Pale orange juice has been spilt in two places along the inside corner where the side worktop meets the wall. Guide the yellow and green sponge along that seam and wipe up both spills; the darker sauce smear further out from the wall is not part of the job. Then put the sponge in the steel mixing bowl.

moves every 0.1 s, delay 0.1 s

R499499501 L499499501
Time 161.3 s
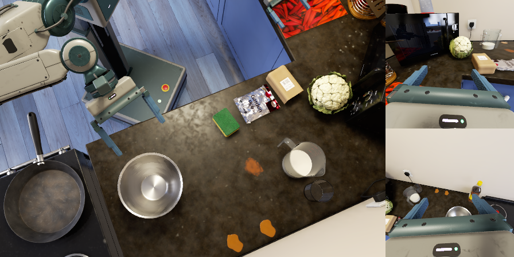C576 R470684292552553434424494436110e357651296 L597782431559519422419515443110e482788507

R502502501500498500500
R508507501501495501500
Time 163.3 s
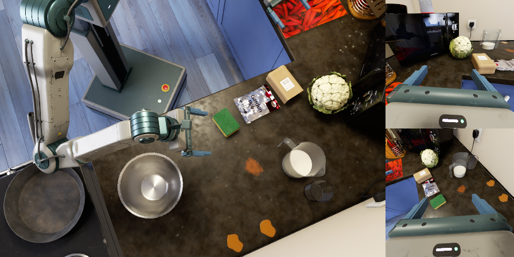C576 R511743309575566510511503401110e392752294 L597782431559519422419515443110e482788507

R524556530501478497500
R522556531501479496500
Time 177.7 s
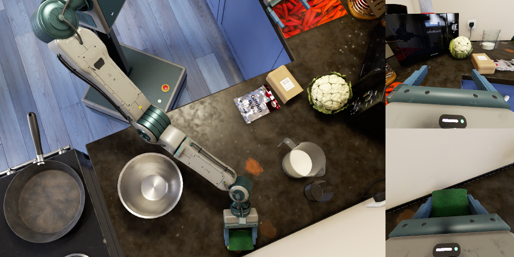C576 R542807225506557418400500492083e465763322 L597782431559519422419515443110e485796509

R519501510501488500500
R519501510500487500500
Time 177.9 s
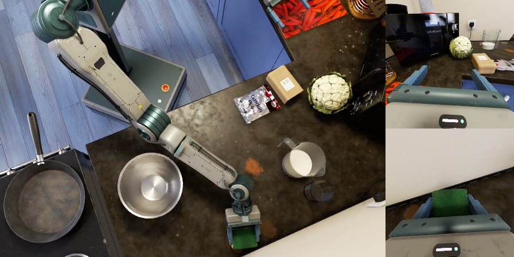C576 R546807227512557419401500485083e465764323 L597782431559519422419515443110e485796509

R518501510500487500500
R518500510500487500500
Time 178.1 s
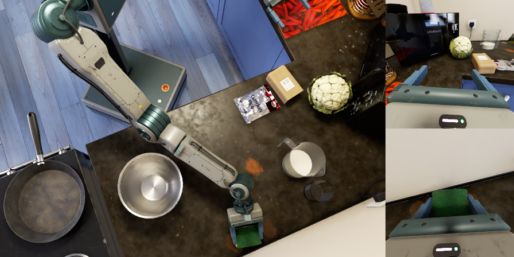C576 R549807228518557420402500478083e465764323 L597782431559519422419515443110e485796509

R519500510500487500500
R519500510500487500500
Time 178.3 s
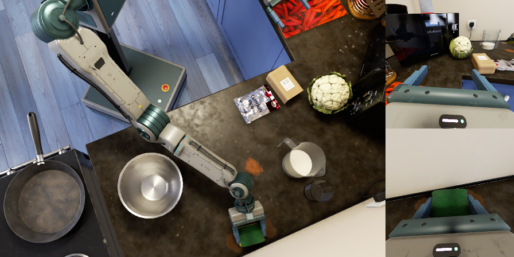C576 R552807229523557421404500471083e465765324 L597782431559519422419515443110e485796509

R519500510501487500500
R519500510501487500500
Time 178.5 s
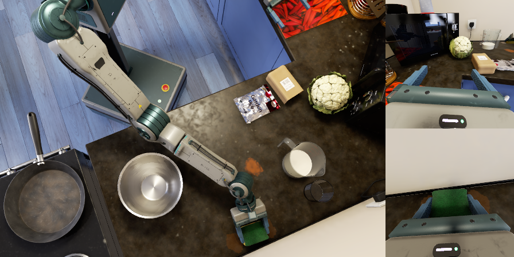C576 R555807231529557423407499464083e465765324 L597782431559519422419515443110e485796509

R519500510501487500500
R519500510500488500500
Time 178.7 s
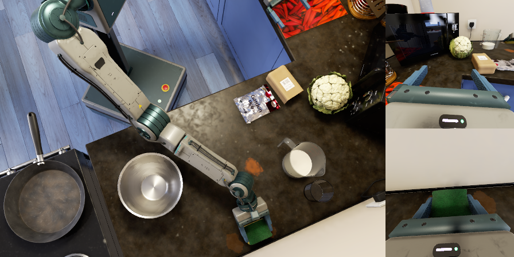C576 R559807232535557426410500457083e465765324 L597782431559519422419515443110e485796509

R518500510500488499500
R519500510500488499500
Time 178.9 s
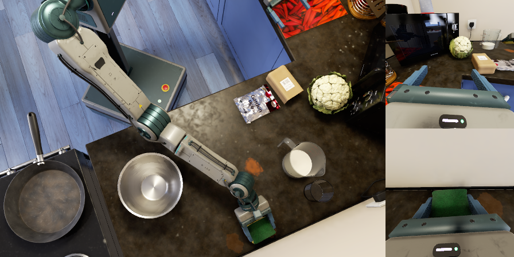C576 R562807234540557428413500451083e465765324 L597782431559519422419515443110e485796509

R517498510501488500500
R513488510501490500500
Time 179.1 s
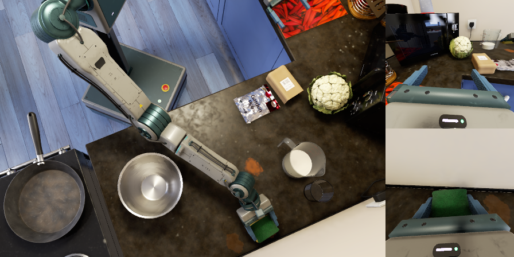C576 R565807235545557431416500445083e466765324 L597782431559519422419515443110e485796509

R506475511501493500500
R494461515500497500500
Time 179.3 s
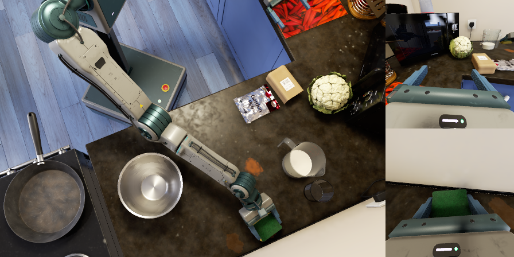C576 R567806237549558434419500441083e466764324 L597782431559519422419515443110e485796509

R482452520500501500500
R470449527501504500500
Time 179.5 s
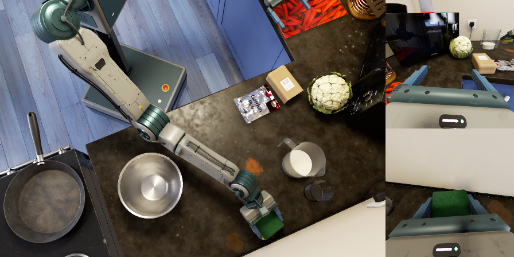C576 R567799239550558435420500439083e464766324 L598782431559519422419515443110e485797509

R462450530501506500500
R457453533502507501500
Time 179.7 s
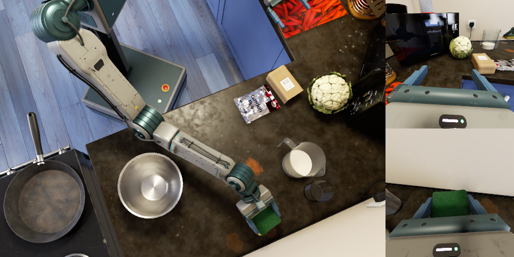C576 R562791243548558434419501441083e459771325 L597782431559519422419515443110e485797509

R454457532502507501500
R449462531502508501500
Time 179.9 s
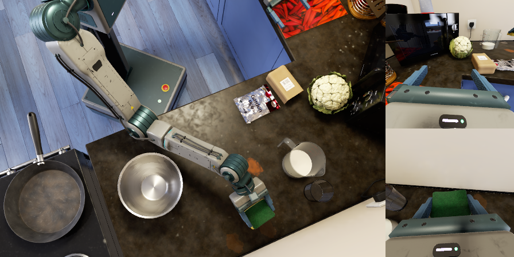C576 R554783249545559433417501444083e454776326 L597782431559519422419515443110e485796509

R443468528502509501500
R437475525502510501500
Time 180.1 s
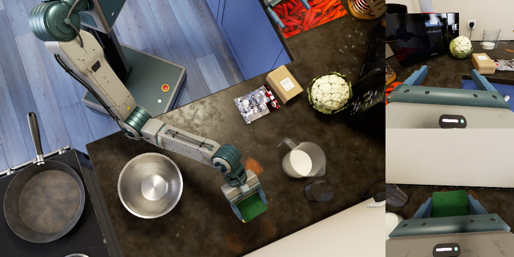C576 R546777254542560432415501448083e449779327 L597782431559519422419515443110e485796509

R433481522503510501500
R430487519503511501500
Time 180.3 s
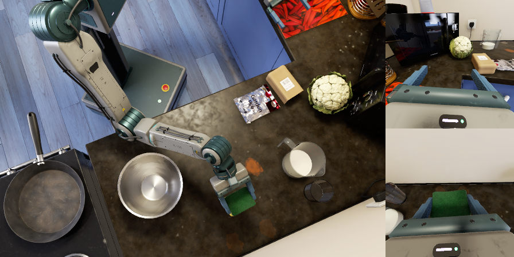C576 R536773258538561430412501453083e443783327 L597782431559519422419515443110e485796509

R428492516503511502500
R428497514503511502500
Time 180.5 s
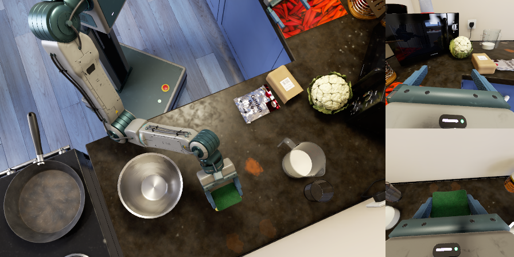C576 R524771261534562429409502458083e436785325 L597782431559519422419515443110e485796509

R428501513503510502500
R427503512502510501500
